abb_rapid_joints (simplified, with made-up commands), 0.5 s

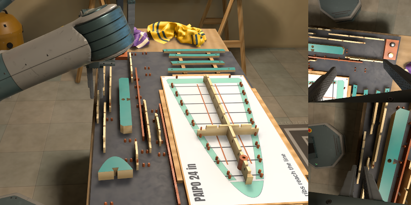R joints 119 23 -110 120 -69 71 13, 470 -58 965, 0 0 -100, 97 -25 0, 18. L joints 118 30 -99 85 -67 97 -126, 639 174 1105, 0 0 -100, 0 100 0, 128. Torso joints 619. Base. Camera 280 -1061 1620, 31 77 -56, 94 -34 4
T_ROB_R: MoveAbsJ [119.4,23.1,-109.8,120.3,-69.5,71.1,13.3], v10, fine, tool0;
T_ROB_R: g_MoveTo 18.2;
T_ROB_L: MoveAbsJ [117.9,30.0,-99.1,84.6,-66.7,97.3,-125.8], v10, fine, tool0;
T_ROB_L: g_MoveTo 128.0;
Set_torso [618.9];
Set_base [0.0,0.0,0.0];

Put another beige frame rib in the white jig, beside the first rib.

T_ROB_R: MoveAbsJ [118.4,22.7,-111.6,120.9,-71.8,69.1,14.2], v40, fine, tool0;
T_ROB_R: g_MoveTo 13.8;
T_ROB_L: MoveAbsJ [117.9,29.9,-99.1,84.5,-66.6,97.3,-125.9], v10, fine, tool0;
